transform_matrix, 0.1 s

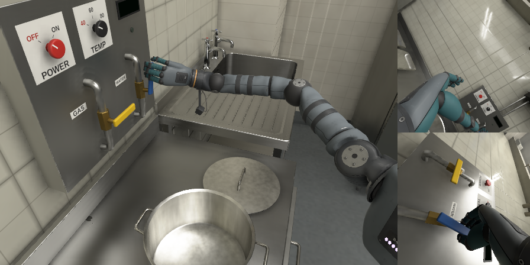R 386 -758 411, 50 -87 3, 81 48 35, 9, tips 14 33 124, 22 56 125, 4 57 125, -12 65 122, -28 55 109. L 304 56 586, 13 -98 17, -99 -14 -3, 96, tips 15 12 123, 21 -106 124, 4 -106 125, -13 -107 122, -28 -104 102. Camera 603 96 794, -34 -74 -59, -91 42 0
right matrix: 0.312 0.808 0.499 0.386 0.151 0.476 -0.866 -0.758 -0.938 0.346 0.027 0.411; gripper: 0.009; thumb: 0.014 0.033 0.124; index: 0.022 0.056 0.125; middle: 0.004 0.057 0.125; ring: -0.012 0.065 0.122; little: -0.028 0.055 0.109
left matrix: -0.050 -0.990 0.129 0.304 0.165 -0.136 -0.977 0.056 0.985 -0.028 0.170 0.586; gripper: 0.096; thumb: 0.015 0.012 0.123; index: 0.021 -0.106 0.124; middle: 0.004 -0.106 0.125; ring: -0.013 -0.107 0.122; little: -0.028 -0.104 0.102

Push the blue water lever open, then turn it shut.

right matrix: 0.432 0.753 0.497 0.375 0.260 0.423 -0.868 -0.768 -0.863 0.504 -0.013 0.405; gripper: 0.000; thumb: 0.020 0.053 0.117; index: 0.020 0.045 0.121; middle: 0.004 0.051 0.122; ring: -0.012 0.059 0.120
left matrix: -0.050 -0.990 0.131 0.304 0.165 -0.138 -0.977 0.055 0.985 -0.027 0.170 0.586
